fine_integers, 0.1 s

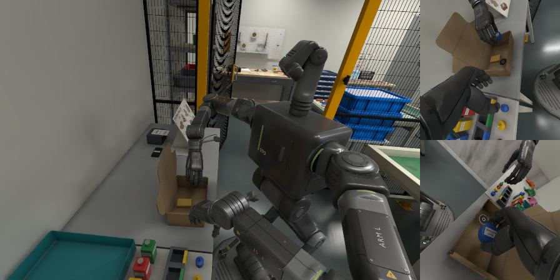R 271 -207 926, 1 0 -100, 33 94 0, 46, tips 15 15 124, 21 76 126, 4 77 125, -13 69 122, -28 70 109. L 335 60 962, 0 0 -100, -17 99 0, 53, tips 15 -13 125, 21 -80 125, 4 -81 126, -13 -82 122, -28 -84 109. Base. Camera 520 419 1523, -37 -78 -49, -91 40 5
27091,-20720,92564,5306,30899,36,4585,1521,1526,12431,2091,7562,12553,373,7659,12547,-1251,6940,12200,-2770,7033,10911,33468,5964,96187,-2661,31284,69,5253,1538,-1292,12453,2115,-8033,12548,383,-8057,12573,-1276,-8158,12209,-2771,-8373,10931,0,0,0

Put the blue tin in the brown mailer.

26507,-20651,88454,6468,30722,57,3132,1703,4372,11732,2010,5671,12150,400,6584,12319,-1246,6929,12193,-2762,7019,10910,33471,5972,96176,-2662,31291,68,5293,1532,-1313,12453,2112,-8051,12549,382,-8044,12571,-1274,-8132,12210,-2768,-8367,10933,1,-14,0
